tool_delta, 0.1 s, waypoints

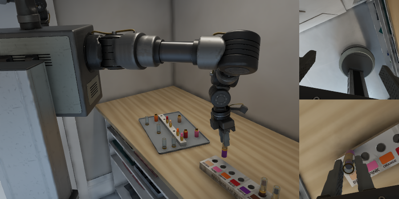R 275 547 859, 17 99 4, 19 0 -98, 21. L -578 240 1362, 0 100 0, 99 0 -11, 110. Camera 675, -2 38 93, 100 5 0

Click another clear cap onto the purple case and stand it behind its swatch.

R506590509497500516480 L499500501500500499500
